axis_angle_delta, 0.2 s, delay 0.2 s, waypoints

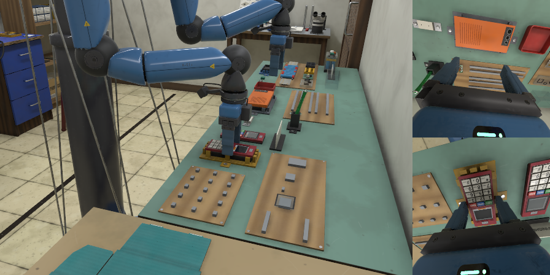R 380 -63 31, 0 0 -100, -4 100 0, 63. L 407 383 137, 0 0 -100, 0 100 0, 94. Base. Camera 607 -871 440, -31 85 -42, 93 35 2

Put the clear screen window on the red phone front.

right position: 0.0 0.0 0.8; rotation: 0.01 0.08 -1.00 0.2; gripper: 6.3
left position: 0.0 0.0 0.0
base: 0.0 0.0 0.0
